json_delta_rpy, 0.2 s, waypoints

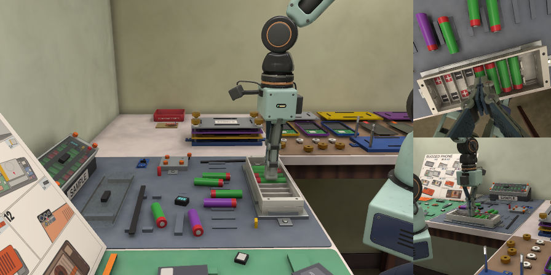R 306 124 869, 0 0 -100, 66 -75 0, 0. Base. Camera -9 705 1146, 62 -72 -30, -76 -65 0

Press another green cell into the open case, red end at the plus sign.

{"arm": {"position": {"x": 0.0, "y": 0.0, "z": 6.0}, "rotation": {"roll": 0.0, "pitch": 0.5, "yaw": 1.0}}, "base": {"forward": -0.1, "left": 0.0, "turn_left": 0.0}}
